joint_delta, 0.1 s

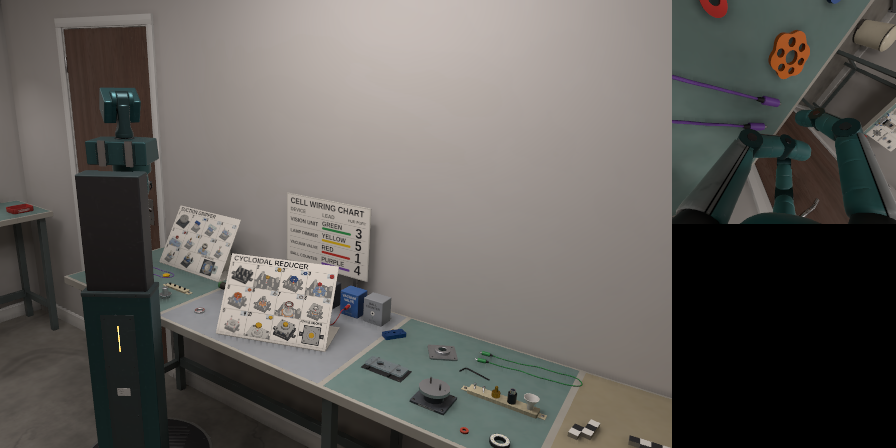R joints -21 41 59 -2 -103 -36, 602 253 929, 32 49 -81, 44 68 59, 30, tips 0 22 125, 21 12 153, -20 12 153. Torso joints 746. Base. Camera -1874 -693 1805, 96 -3 -28, -2 -100 3

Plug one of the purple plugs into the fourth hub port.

R499502458501540507501t500499500i500500500m500501500 B500500500
